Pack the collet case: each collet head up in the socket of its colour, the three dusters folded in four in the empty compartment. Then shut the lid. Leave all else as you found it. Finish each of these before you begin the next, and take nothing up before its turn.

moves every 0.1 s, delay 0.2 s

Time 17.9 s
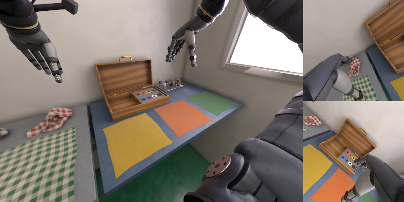C531 R527518354500600500437500578096t515488623i521606624m504606625r487607622l472604602e601511299 L422525335500600500563500422096t515512623i521394624m504394625r487393622l472396602e409513250 E461531

hold
E489508
E464527
E433550
E412567
E410569
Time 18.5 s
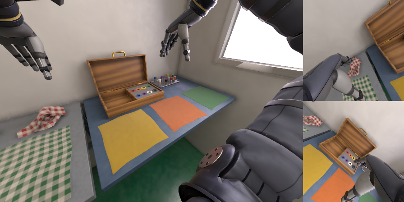C536 R512516357500600500428500569096t515488623i521606624m504606625r487607622l472604602e591509312 L410523325500600500572500431096t515512623i521394624m504394625r487393622l472396602e407511239 E454537

E430553
hold
hold
hold
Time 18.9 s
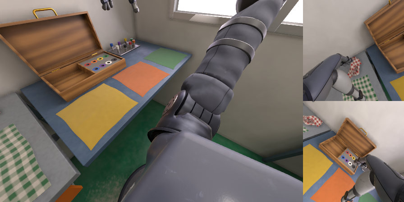C550 R472511357500600500410500544096t515488623i521606624m504606625r487607622l472604602e562504338 L385518295500600500590500456096t515512623i521394624m504394625r487393622l472396602e408507212 E436550

hold
hold
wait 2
E508503
E530510
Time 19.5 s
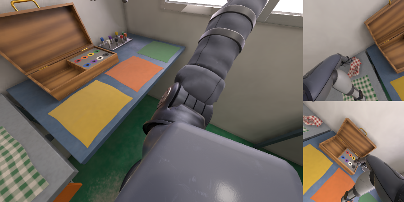C551 R468511356500600500409500541096t515488623i521606624m504606625r487607622l472604602e558504340 L383518291500600500591500459096t515512623i521394624m504394625r487393622l472396602e409507209 E434552

E562520
E596530
E622538
E634542
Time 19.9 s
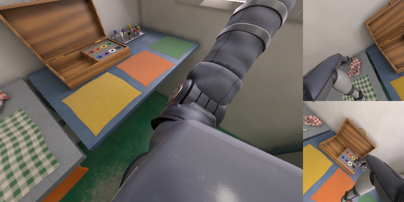C554 R488510360500600500416500554096t515488623i521606624m504606625r487607622l472604602e574503331 L394517310500600500584500446096t515512623i521394624m504394625r487393622l472396602e407506224 E443554

E632542
E615536
E585527
E549515
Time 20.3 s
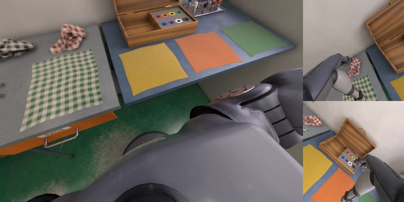C565 R564507347500600500463500593096t515488623i521606624m504606625r487607622l472604602e617500273 L458514361500600500537500407096t515512623i521394624m504394625r487393622l472396602e419503284 E479566

hold
hold
hold
hold
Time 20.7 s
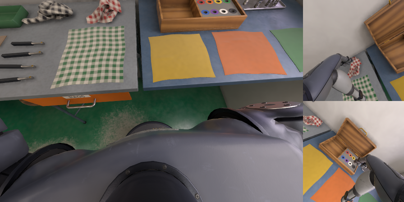C568 R582506336500600500480500598096t515488623i521606624m504606625r487607622l472604602e622499253 L480513367500600500520500402096t515512623i521394624m504394625r487393622l472396602e428502297 E488569

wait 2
R500499500 L500499500
R500494500e500495500 L500494500e500495500
R500487500e500487500 L500487500e500487500
R499480499e500480500 L500480499e500480500
R499474499e498476500 L500474499e502477499
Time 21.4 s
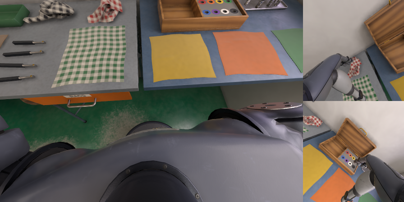C568 R582506336500600500480500598096t515488623i521606624m504606625r487607622l472604602e622498253 L480513367500600500520500402096t515512623i521394624m504394625r487393622l472396602e429501297 E488569

R500475500e498477500 L499475500e502477499
R500477500e499479500 L499478500e501479499
R500480500e500480500 L500480500e500480500
R500480500e500480500 L500480500e500480500
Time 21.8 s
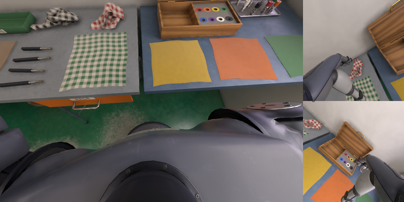C568 R582505336500600500480500598096t515488623i521606624m504606625r487607622l472604602e621498253 L480512367500600500520500402096t515512623i521394624m504394625r487393622l472396602e429501297 E488569

R500481500e501481500 L500481500e500481500
R500481500e501481500 L500481500e500481500
R500483500e501482499 L500483500e498481501
R500488500e503485499 L500488499e496485501
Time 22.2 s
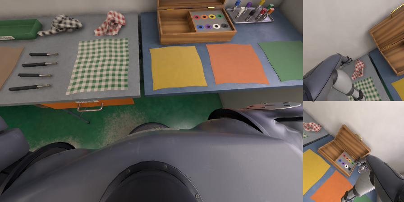C568 R582504336500600500480500598096t515488623i521606624m504606625r487607622l472604602e621497253 L480512367500600500520500402096t515512623i521394624m504394625r487393622l472396602e429500297 E488569

hold
hold
hold
hold
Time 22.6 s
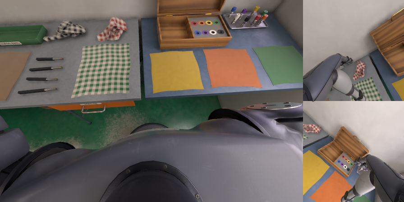C568 R582506336500600500480500598096t515488623i521606624m504606625r487607622l472604602e622500253 L480514367500600500520500402096t515512623i521394624m504394625r487393622l472396602e428502298 E488569

L500499500
hold
L501500500500500499500
L504501500500500496500
L507502500500501493500e496501500
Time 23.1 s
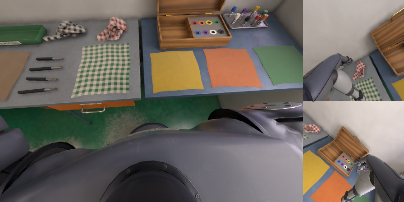C568 R582506336500600500480500598096t515488623i521606624m504606625r487607622l472604602e622499253 L480513367500600500520500402096t515512623i521394624m504394625r487393622l472396602e429502298 E488569

L510503500499501490500e494501499
L514503500498501486500e493502500
L518503499498501482500e491504501
L520501498497500478500e488506500
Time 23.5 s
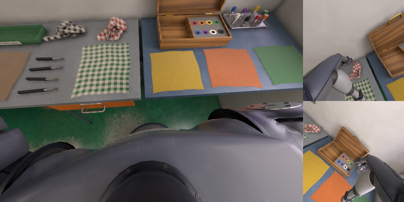C568 R582506336500600500480500598096t515488623i521606624m504606625r487607622l472604602e622499253 L484515367512599499519497402096t515512623i521394624m504394625r487393622l472396602e426503298 E488569

L522499496495499475500e487506500
L524496495493499472500e486507500
L525492493491498468500e484508499
L525486491489496464500e482510499
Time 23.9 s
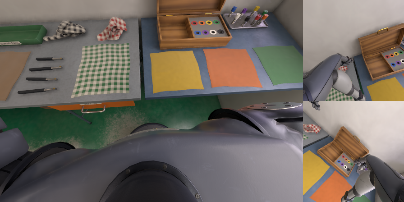C568 R582506336500600500480500598096t515488623i521606624m504606625r487607622l472604602e622499253 L495515366545589494516485402096t515512623i521394624m504394625r487393622l472396602e421506298 E488569

L522480490485495462500e481511498
L518473490481494459500e481511498
L513467492478493457500e480512497
L505462495474492455500e478514496
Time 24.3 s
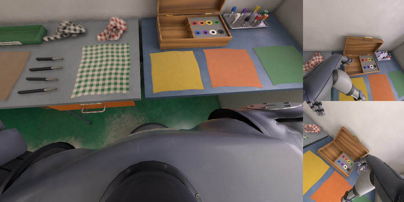C568 R582506336500600500480500598096t515488623i521606624m504606625r487607622l472604602e622499253 L506508362580558485509464407096t515512623i521394624m504394625r487393622l472396602e415508297 E488569

L495458499470492453500e478514496
L484456504467492452500e478514495
L476457508464493453500e479513493
L471460510463494454500e481511493
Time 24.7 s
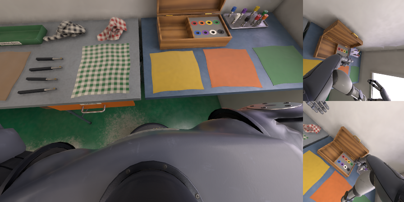C568 R582506336500600500480500598096t515488623i521606624m504606625r487607622l472604602e622499253 L508486360597480489478431431096t515512623i521394624m504394625r487393622l472396602e404515295 E488569

L467465512463495455500e482510492
L462473516462496456500e484508492
L457485520460496457500e483510491
L455496522460496458500e484509491
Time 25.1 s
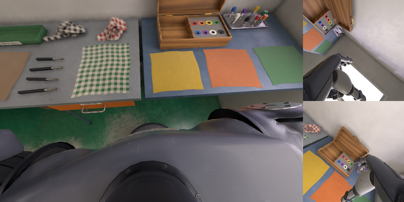C568 R582506336500600500480500598096t515488623i521606624m504606625r487607622l472604602e622499253 L494468366562426525433433468096t515512623i521394624m504394625r487393622l472396602e397519292 E488569

L457504519462496461500
L464508513465496466500
L468509507467496469500
L463515504465495468500e487495484
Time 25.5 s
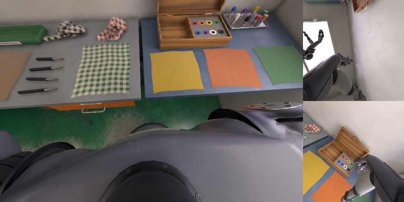C568 R582506336500600500480500598096t515488623i521606624m504606625r487607622l472604602e622499253 L473467377513432572404473492096t515512623i521394624m504394625r487393622l472396602e391521287 E488569

L453523502461492464500e483497480
L447531497459490461500e482494476
L448537491460488460500e482493473
L452545486462485461500e484495474
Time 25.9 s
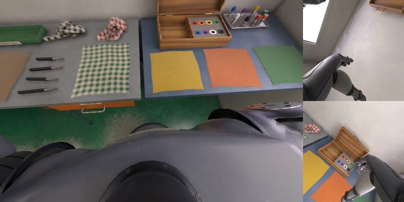C568 R582506336500600500480500598096t515488623i521606624m504606625r487607622l472604602e622499253 L454477379481482597403519485096t515512623i521394624m504394625r487393622l472396602e383519279 E488569

L455552482464482463500e485498475
L455559480465480466500e486500476
L457561477467478469500e487501477
L461558473470477472500e488502478
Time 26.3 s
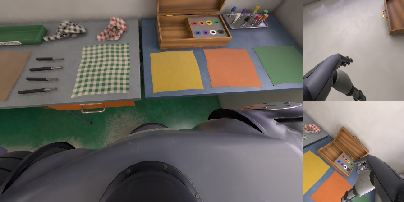C568 R582506336500600500480500598096t515488623i521606624m504606625r487607622l472604602e622499253 L433501372469549581433549445096t515512623i521394624m504394625r487393622l472396602e376518267 E488569

L467552469473478475500e490502480
L473546468476478479500e492503483
L478540468478479482500e493503485
L482534470481482484500e494503486
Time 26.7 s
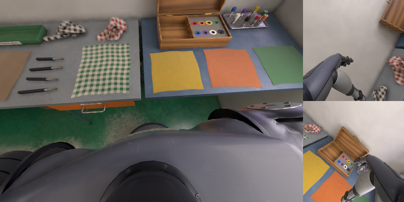C568 R582506336500600500480500598096t515488623i521606624m504606625r487607622l472604602e622499253 L417527358478588542476537410096t515512623i521394624m504394625r487393622l472396602e372520258 E488569

L486528473483484487500e495503488
L489522476486486490500e497502491
L492517480489488492500e497502492
L494513485492491494500e497502493
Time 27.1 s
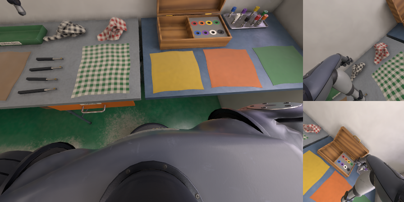C568 R582506336500600500480500598096t515488623i521606624m504606625r487607622l472604602e622499253 L410542345493599512508512401096t515512623i521394624m504394625r487393622l472396602e369521252 E488569

L497508490494495496500
L498504495
L499501498499499500500
hold
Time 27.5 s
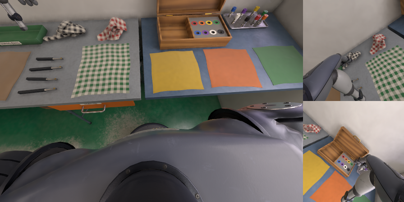C568 R582506336500600500480500598096t515488623i521606624m504606625r487607622l472604602e622499253 L408547338500600501519501402096t515512623i521394624m504394625r487393622l472396602e368522251 E488569

hold
hold
hold
R502501500500501501500
R507503500500502502500
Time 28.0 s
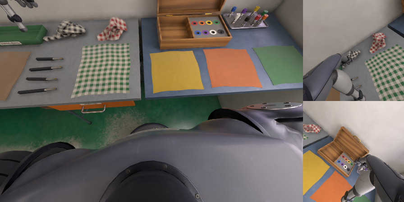C568 R582506336500600500480500598096t515488623i521606624m504606625r487607622l472604602e622499253 L408547338500600500520500402096t515512623i521394624m504394625r487393622l472396602e368522250 E488569

R512506500500503504500
R516510500499504506500
R519514501499506508500
R520518503499507509500
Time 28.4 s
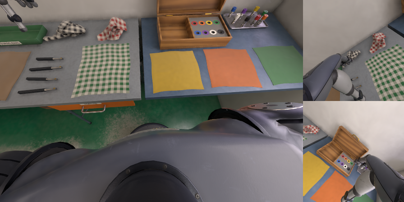C568 R585508336495600500483499599096t515488623i521606624m504606625r487607622l472604602e624502253 L408547338500600500520500402096t515512623i521394624m504394625r487393622l472396602e368522250 E488569

R520522504498506510500
R518526506497506512500
R513530509497506512500
R506533513496504512500
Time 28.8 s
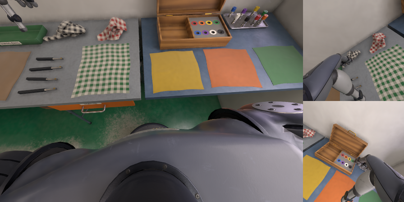C568 R594518337478597498494500600096t515488623i521606624m504606625r487607622l472604602e632518254 L408547338500600500520500402096t515512623i521394624m504394625r487393622l472396602e368522250 E488569

R498534516495503512500e509539519
R489534519495502512500e506541527
R479532521495499510500e502538533
R469529522495497508500e498532539
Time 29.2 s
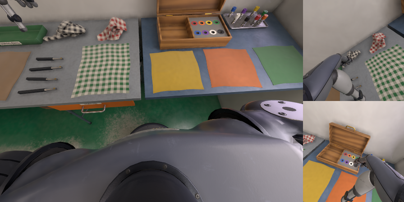C568 R593532344459591494498506600096t515488623i521606624m504606625r487607622l472604602e636535263 L408547338500600500520500402096t515512623i521394624m504394625r487393622l472396602e368522250 E488569

R460524523495496505500e492529543
R454519522496495502500e487521546 Le500497500
R449514520498494499500e484512545 Le501499500
R447508517500494496500e481505545
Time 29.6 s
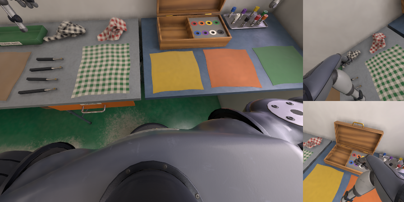C568 R576544353453587484492513599096t515488623i521606624m504606625r487607622l472604602e632548281 L408548338500600500520500402096t515512623i521394624m504394625r487393622l472396602e368522250 E488569

R447504514500494494500e478497543 L500499500e501499500
R449500511502494491500e477489539 Le500502501
R453497508504495489500e476483534
R456495505505495489500e476481530
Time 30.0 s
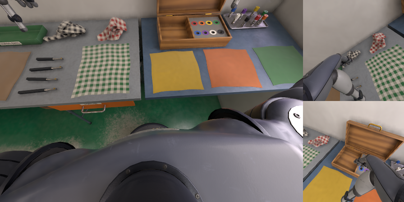C568 R554545360463591481484514598096t515488623i521606624m504606625r487607622l472604602e623546300 L408547338500600500520500402096t515512623i521394624m504394625r487393622l472396602e368522250 E488569

R460494503506496488500e476478526
R464493502507498488500e476475522
R470492501507498489500e478476517
R475492500507498490500e479476513
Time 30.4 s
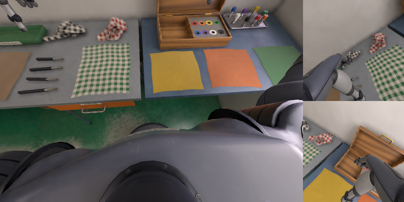C568 R537544362481597487480509598096t515488623i521606624m504606625r487607622l472604602e612537312 L408547338500600500520500402096t515512623i521394624m504394625r487393622l472396602e368522250 E488569

R479493500507499491500e483478509
R484494499506500492500e485479506
R488495499505500493500e488483504
R492496500504500495500
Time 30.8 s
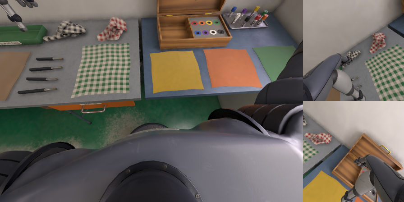C568 R528541362495600496480503598096t515488623i521606624m504606625r487607622l472604602e605527316 L408547338500600500520500402096t515512623i521394624m504394625r487393622l472396602e368522250 E488569

R495497500
hold
hold
hold
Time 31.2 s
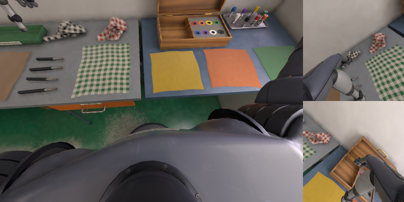C568 R526539362500600500480500598096t515488623i521606624m504606625r487607622l472604602e602524317 L408547338500600500520500402096t515512623i521394624m504394625r487393622l472396602e368522250 E488569

hold
hold
B500500498
B500500493
B500500485
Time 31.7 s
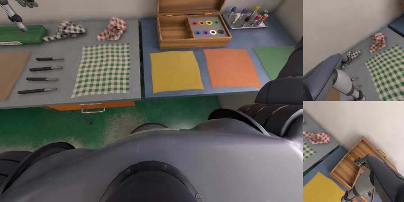C568 R526539362500600500480500598096t515488623i521606624m504606625r487607622l472604602e602524317 L408547338500600500520500402096t515512623i521394624m504394625r487393622l472396602e368522250 E488569

B500500478
B500500473
R501500500 B500500467
R501500499 L501500500 B500500461
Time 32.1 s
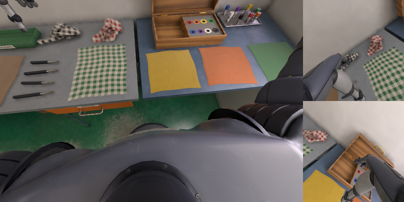C568 R526539362500600500480500598096t515488623i521606624m504606625r487607622l472604602e601524318 L408547338500600500520500402096t515512623i521394624m504394625r487393622l472396602e368522249 E488569

B500500455
B500500450
B500500445
R501500500 L501500501 B500500440
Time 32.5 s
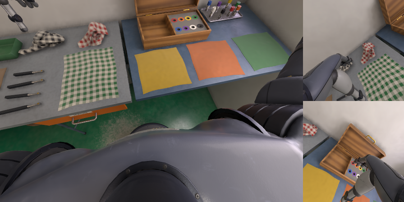C568 R526539362500600500480500598096t515488623i521606624m504606625r487607622l472604602e600524319 L408547338500600500520500402096t515512623i521394624m504394625r487393622l472396602e368522248 E488569

B500500436
B500500432
B500500428
B500500425
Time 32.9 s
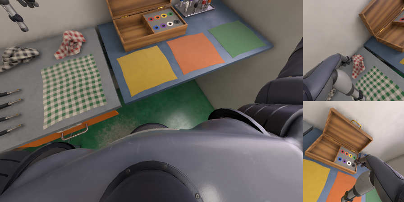C568 R526539362500600500480500598096t515488623i521606624m504606625r487607622l472604602e602524317 L409547338500600500520500402096t515512623i521394624m504394625r487393622l472396602e369522251 E488569

B500500422
B500500420
R501499500 B500500418
B500500416
